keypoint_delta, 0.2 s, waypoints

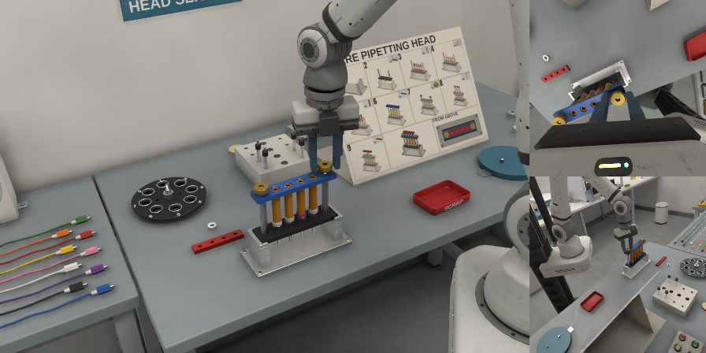R 82 487 828, 0 100 0, 99 0 11, 32. Base. Camera 665, -3 52 85, 100 6 0

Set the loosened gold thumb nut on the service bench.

R500500500501500500501500499 B500500500
